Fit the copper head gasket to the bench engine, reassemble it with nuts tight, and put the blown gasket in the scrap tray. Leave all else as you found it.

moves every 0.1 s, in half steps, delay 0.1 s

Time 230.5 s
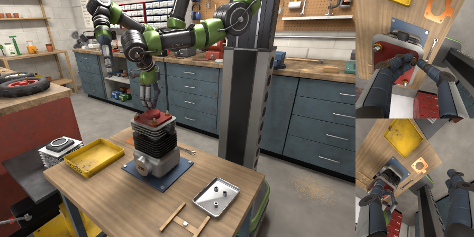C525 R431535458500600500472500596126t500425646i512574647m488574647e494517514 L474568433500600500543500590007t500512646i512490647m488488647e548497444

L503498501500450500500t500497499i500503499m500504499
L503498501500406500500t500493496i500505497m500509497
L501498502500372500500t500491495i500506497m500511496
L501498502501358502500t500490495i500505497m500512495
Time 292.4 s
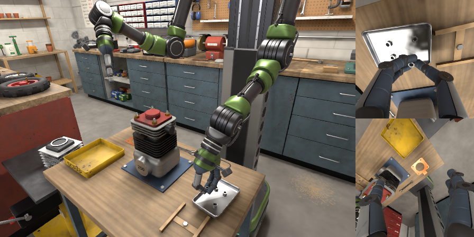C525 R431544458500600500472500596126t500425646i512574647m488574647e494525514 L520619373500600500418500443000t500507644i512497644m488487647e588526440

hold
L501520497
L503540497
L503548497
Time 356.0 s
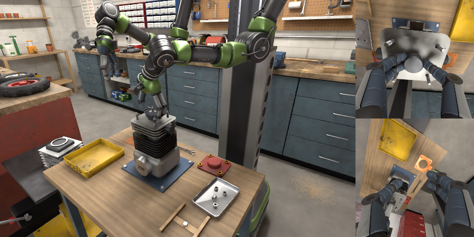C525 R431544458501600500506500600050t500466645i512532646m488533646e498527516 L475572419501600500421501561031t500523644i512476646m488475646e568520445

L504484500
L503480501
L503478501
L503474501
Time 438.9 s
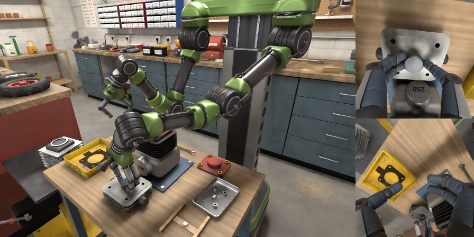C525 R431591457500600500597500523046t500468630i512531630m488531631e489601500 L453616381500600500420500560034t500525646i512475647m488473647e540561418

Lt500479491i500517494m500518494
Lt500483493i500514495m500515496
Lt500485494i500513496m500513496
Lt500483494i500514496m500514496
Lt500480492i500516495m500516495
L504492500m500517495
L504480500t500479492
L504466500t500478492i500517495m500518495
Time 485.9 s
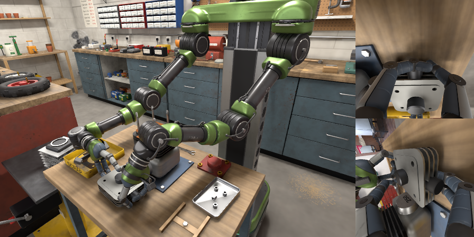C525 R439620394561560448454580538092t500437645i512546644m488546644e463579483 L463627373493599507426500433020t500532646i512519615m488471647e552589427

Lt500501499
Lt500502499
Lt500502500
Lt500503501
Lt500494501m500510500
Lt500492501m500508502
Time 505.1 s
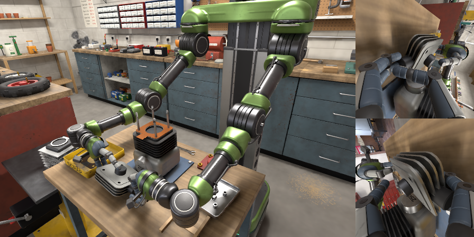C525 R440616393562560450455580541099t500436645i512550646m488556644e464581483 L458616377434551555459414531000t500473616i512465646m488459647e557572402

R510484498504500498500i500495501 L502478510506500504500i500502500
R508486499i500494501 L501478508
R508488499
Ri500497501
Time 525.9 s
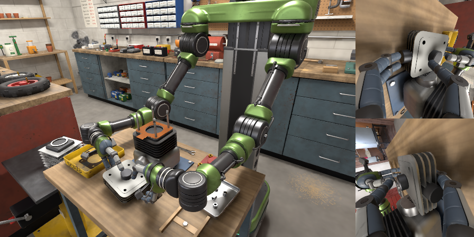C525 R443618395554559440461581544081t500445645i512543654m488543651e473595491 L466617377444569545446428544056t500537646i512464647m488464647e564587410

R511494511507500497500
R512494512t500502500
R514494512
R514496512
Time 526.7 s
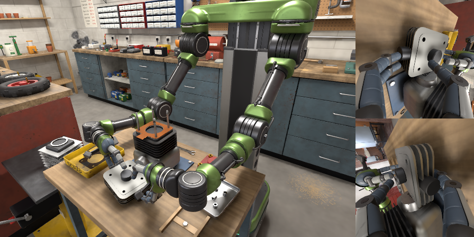C525 R445618398556560443462580547079t500447645i512543654m488542651e475597493 L466617377444569545446428544056t500537646i512464647m488464647e564587410

hold
L502486499
L498476496502502499500
L492468497
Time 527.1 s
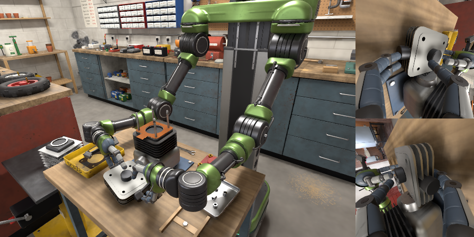C525 R445618398556560443463580547079t500447645i512543654m488542651e475597493 L466617377444569545446428544056t500537646i512464647m488464647e564587410

L485470500i500501500
L482480508
L479490511i500504500
L486502512i500501500
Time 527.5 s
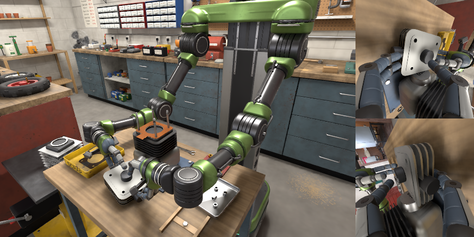C525 R445618398556560443463580547079t500447645i512543654m488542651e475597493 L463613377444569546446428544056t500537646i512464647m488464647e562584409

L490508508
L497508508
R503494503 L499506509
R504494505 L499504513i500499500
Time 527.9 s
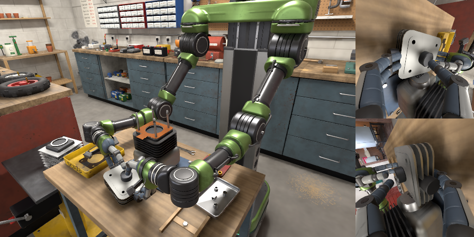C525 R445618398556560442463580547079t500447645i512543654m488543651e475597493 L461614378444569546446428544055t500537646i512465647m488464646e561583409

R508494508 L500502515i500498500
R508494510 L499502518i500496500m500502501
R511494511502500499500 L500502520i500494501m500504501
R514494512 L500502520i500493501m500507501
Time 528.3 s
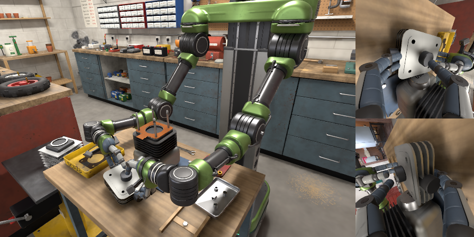C525 R445618399556560442463580547080t500447645i512544654m488543651e476598493 L461614379444570545446428544057t500537646i512465646m488461647e561584410

R514494512504500498500 L500502520i500492502m500510500
R513494510 L499504518m500513499
R512494508 L498504516
R510494509
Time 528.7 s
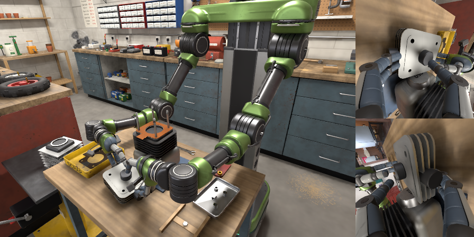C525 R447618401556560443463580548081t500447645i512544654m488545651e477599495 L461614381445570545446429545057t500537646i512465646m488462647e561585411

R509496507502500499500
R509496505 L498502510
R509496505m500493500
L499502507
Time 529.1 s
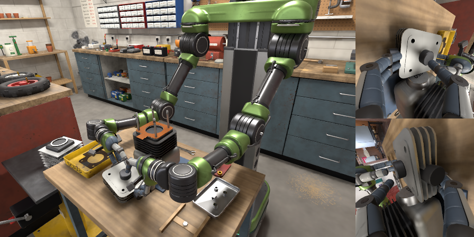C525 R448618402556560444464579549082t500447645i512544654m488546651e478600495 L461614381445570545446428544055t500537646i512466647m488463647e561586411

Ri500494500
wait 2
L503496507
L506492508
L514492514
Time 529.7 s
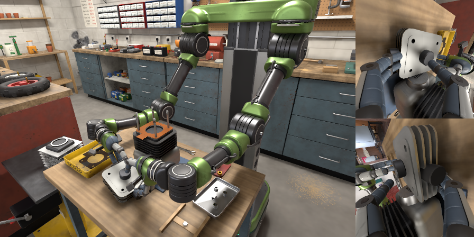C525 R448618402556560444463579548081t500447645i512544654m488545651e478600496 L460614381445570545446428544055t500537646i512466647m488463647e561586411

L521494519
L526500526i500501499m500499499
L528504530503498501500i500503498
L526512530m500496498
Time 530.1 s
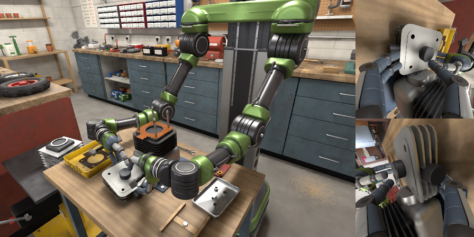C525 R448618402556560444463579548081t500447645i512544654m488545651e478600496 L463613383445570545446428544056t500537646i512462647m488465647e563589413

L522516527
L516520522m500498500
L509518516i500499501m500501501
L504514509i500499502m500502501
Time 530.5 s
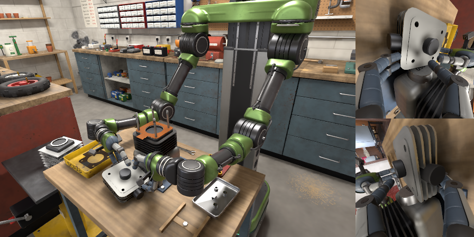C525 R448618402556560444463580548081t500447645i512544654m488545651e478600496 L466616388444569545446428543057t500537646i512464646m488462645e567594418

hold
R502494504 Li500502502
R499494507 Li500504501m500503501
R498494510 Li500506500m500504501
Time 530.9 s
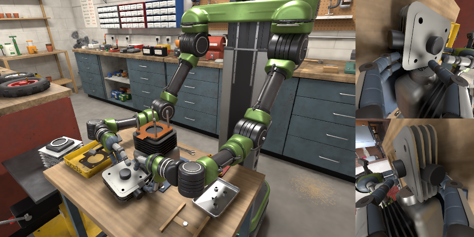C525 R448618402556560444463580548081t500447645i512544654m488545651e478600496 L466618389444569546446428543057t500537646i512462648m488463646e567595418

R494494511 L502498504i500506498m500504501
R494492511 Li500503498
R493492514 Li500500498m500501500
R495492513503500501500 Li500498497m500499499
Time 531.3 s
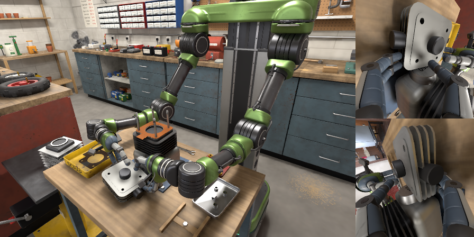C525 R447618403557560443464580548079t500447645i512543654m488543651e478600496 L466618389444569546446428543054t500537646i512466647m488466647e567595418

R494494511504500505500 L501498502i500497499m500497499
R495494509507500506500 L501498502i500498500m500496498
R494494507508500510500 Li500499502m500498500
R497496508508500510500 L501498502m500500501
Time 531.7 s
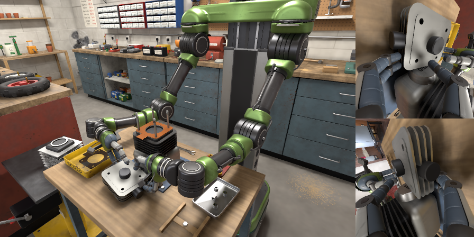C525 R446617405556561444463579549080t500447645i512542654m488544651e477600497 L466618389444569546446428543056t500537646i512464645m488464646e567595418

R499496507509500511500 Lm500501501
R500496504509500511500
R498496505512500512500
R498498505512500514500 L502498504
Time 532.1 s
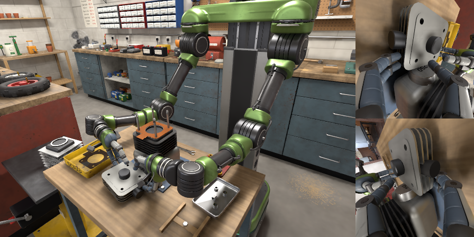C525 R445617405552567447458574553080t500447645i512542654m488544651e477600496 L466618389444569546446428543056t500537646i512464647m488463647e567595418

R499498507511500515500
R499498507511500515500
R499498507511500515500
R497498508512500514500
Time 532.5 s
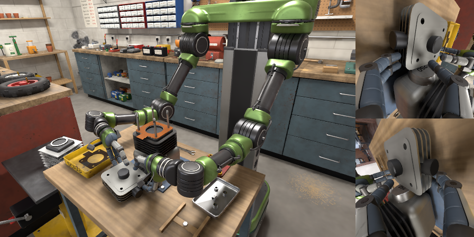C525 R444618406547574451453567557079t500447645i512542654m488544651e478600496 L465618389444569546446428543056t500537646i512464647m488464647e567595418

R497498508512500514500
R495504509509500511500
R495504509506500508500
R497504508
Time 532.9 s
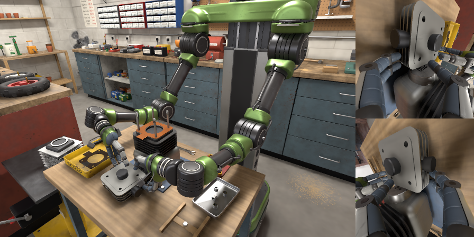C525 R443618408541580456448560561076t500447645i512539654m488539651e478600496 L466618389444569546446428543056t500537646i512464647m488464647e567595418

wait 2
R501498502t500501500
hold
Rt500501500
hold
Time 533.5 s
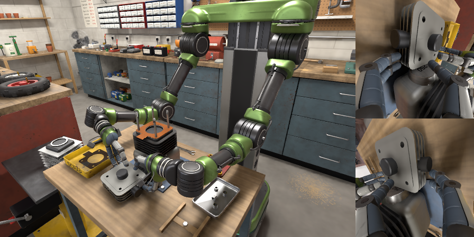C525 R442619409539582457447558562075t500447645i512539654m488539651e478600496 L466618389444569546446428543056t500537646i512464647m488464647e567595418

hold
R502498499
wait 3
Rt500490500i500507497m500503497
Rt500494502m500503498
Rt500492501m500501498
Rt500491500i500502498m500497498
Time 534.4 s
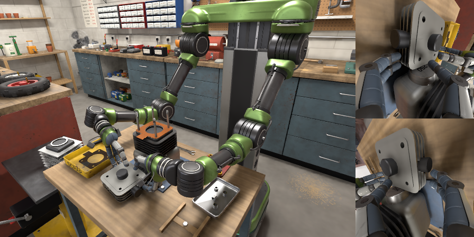C525 R442619408539581457447558562084t500441646i512543652m488540649e478600496 L466618389444569546446428543056t500537646i512464647m488464647e567595418

Rt500489499i500499498
Rt500489498i500498498m500496498
Rt500490497i500497498
Rt500490497i500495498m500499499
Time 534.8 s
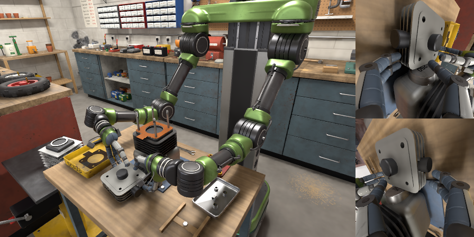C525 R442619408539581457447558562094t500430646i512543649m488537647e478600496 L466618389444569546446428543056t500537646i512464647m488464647e567595418

Rt500491497i500495498
Rt500492497i500495498
Rt500494498
hold
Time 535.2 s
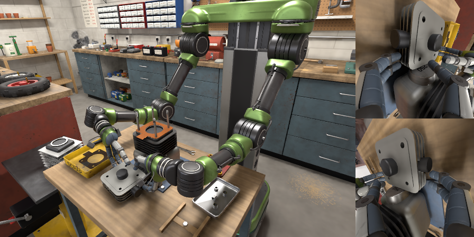C525 R442619408539581457447558562102t500418642i512537647m488536646e478600496 L466618389444569546446428543056t500537646i512464647m488464647e567595418

hold
R496500500507494501500 L506498493498502501500
R491502499513488501500 L510498487
R484502494513488505500 L510498478497502499500
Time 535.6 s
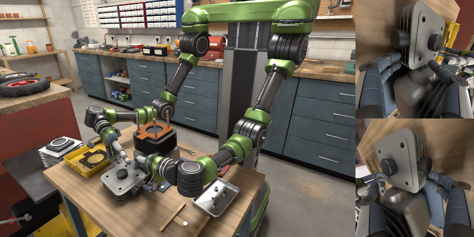C525 R442619408539582458447558562105t500414641i512536646m488536646e478600495 L466618389444569546446428543056t500537646i512464647m488464647e567595418

R483502490510490509500i500500501 L508500473497502499500
R480502484504494509500 L502502469497504499500
R480502483 L495504467497506499500
R484504483498498505500 L487508469497506497500
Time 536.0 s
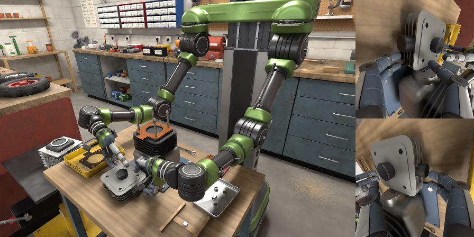C525 R439620407539586466441552562105t500414641i512536647m488536646e474595491 L467618385445570546446429545056t500537646i512464647m488464647e566592415

R488506486496500506500i500500499 L479508472497508497500
R494510490 L477510477497508497500
R497512493 L480508483497510499500
R502512495 L486508488499508498500
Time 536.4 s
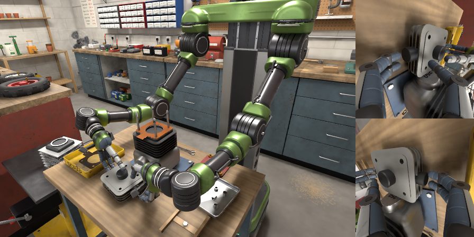C525 R436621404537586465439551561105t500414641i512536647m488536646e472593489 L464620380448571547447430548056t500537646i512464647m488464647e561583409

R507508495 L491504495499506498500
R507504495497500497500 L497502499
R507502497493500494500 L499500503
R507498497490500491500 L502500504
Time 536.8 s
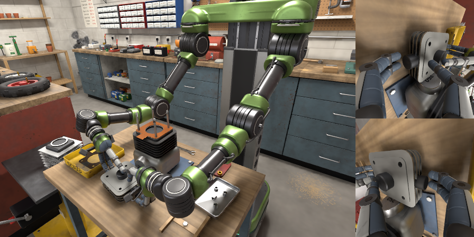C525 R436623403536586464439551560105t500414641i512536646m488536646e472593489 L461621378450572549449430550056t500537646i512464647m488464647e556573404

R507496497489500489500
R507496495489500489500 L502498506
R506496498490500491500
R506496498493500494500
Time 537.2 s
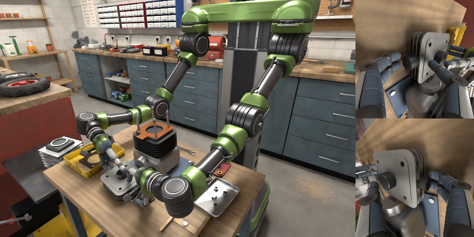C525 R437623402541582459442558557105t500414641i512536646m488537646e472593490 L461622378451572549449431551056t500537646i512464647m488464647e555573404

Rm500499501
Ri500499501m500498501
R504498498i500498501m500497501
Ri500497501m500496500
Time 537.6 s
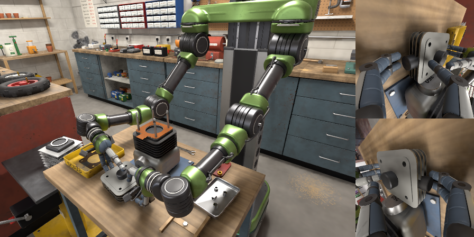C525 R438622402543579457444561556106t500414641i512537647m488537647e472593490 L461622379451572549449431551056t500537646i512464647m488464647e555573404

Ri500496500m500496499
hold
Ri500498499m500497498
L503498503
L504498505
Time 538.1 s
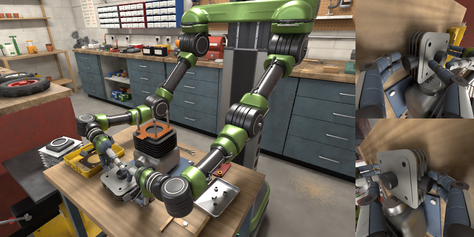C525 R438623402543579457444561556104t500414641i512535647m488535646e472593490 L461622379451572549449431551056t500537646i512464647m488464647e555573404

L503500507
L501500508
L499498509
L499498509
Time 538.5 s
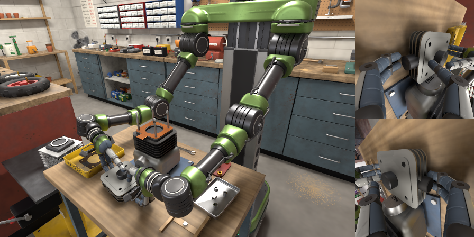C525 R438623402543579457444561556103t500414641i512534646m488535646e472593490 L461622379451572549449431551056t500537646i512464647m488464647e555573405

L499498509
L499498509m500501499
L498498510i500501499
L498498510
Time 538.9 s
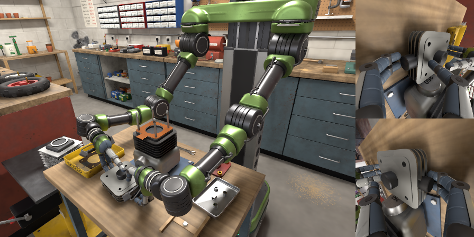C525 R438623402543579457444561556103t500414641i512535646m488535645e472593490 L460622380451572548449431551056t500537646i512464647m488463647e555574405

L496498510m500502500
L496498510501502502500i500502500
Li500503501m500504501
L498498510i500504502
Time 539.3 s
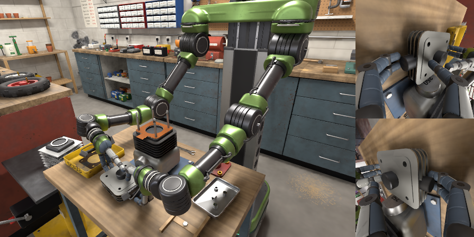C525 R438623402543579457444561556104t500414641i512536646m488535645e472593490 L460622380451572548448431551057t500537646i512463646m488463646e555573405

Ri500501500m500501501 L498498512i500505502m500506502
Rm500502502 L498498512i500506501
Rm500500502
Ri500498501m500499503
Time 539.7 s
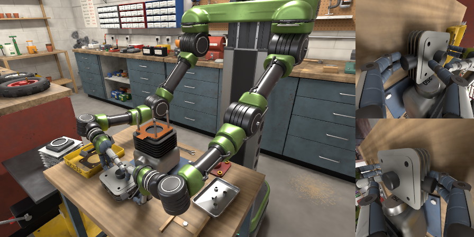C525 R438622402543579457444561556106t500414641i512537646m488537646e472593490 L459622380451572549449431551056t500537646i512464648m488464648e554572405

Ri500496501m500498502
Ri500494501m500498501 L499498509
Li500499498m500498498
Li500496497m500495497
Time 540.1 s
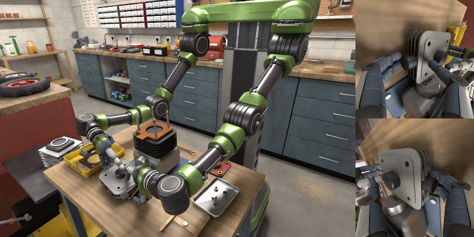C525 R438622402543579457444561556105t500414641i512537647m488536648e471593490 L459622381451572549449431551055t500537646i512464648m488465648e554572405

Li500495497m500494497
R504498500499500498500 L501498508i500497498m500496498
R506498498i500500499m500501498 L503498507i500500499m500499499
R506498498497500497500i500500497m500505497 Li500504502m500502502
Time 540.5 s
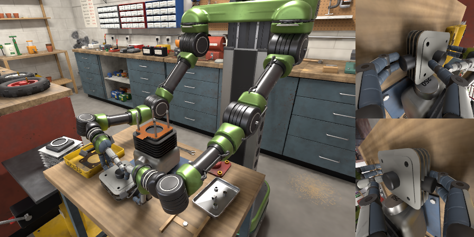C525 R438622402543579457444561556104t500414641i512536648m488535648e471593490 L458622381451572549449431551059t500537646i512461645m488461645e553572405

Rm500506497 L503498507501500502500i500507503m500506503
R506498500497500497500i500498498m500505497 Lm500507503
R504498500497500497500i500495500m500502499 L500498511i500507503m500507503
Ri500491501m500498500 L498498512503500501500i500508502m500508502
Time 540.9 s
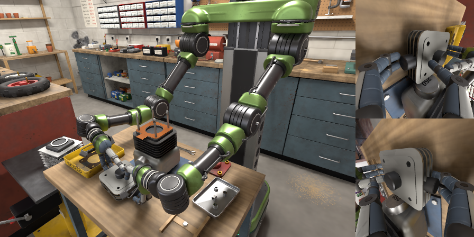C525 R438622401545578456445563555108t500414641i512540645m488539645e472593490 L458622381451572549449431551057t500537646i512463647m488463647e554573405

R504498500497500497500i500492503m500494503 Li500508500m500507500
R506498498i500493503m500493503 L498498512503500503500i500507498m500506498
R507498497497500497500i500493503m500493503 L496498512i500501498m500501498
R508500494i500491502m500492503 Li500498498m500498498
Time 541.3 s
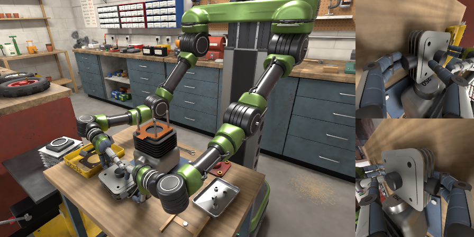C525 R438622402545577455446564554107t500414641i512538647m488538647e471593490 L458622382451572549449431551055t500537646i512465648m488465648e554573405

R510500494497498497500i500490500m500491501 L496498512i500497497m500498497
R512500493496498495500 L496498512
L498500510503500503500
R512500493496500495500 L498498510
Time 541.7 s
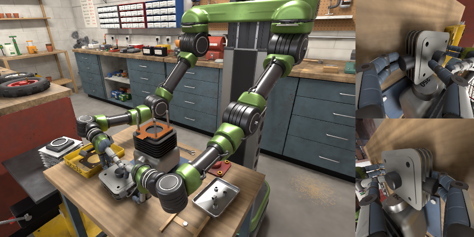C525 R438622402546576454446566553105t500414641i512536648m488536648e471593490 L457622382450572549449430551060t500537646i512460645m488460645e553572406

hold
R511500491
L500500511
Ri500500499m500501498
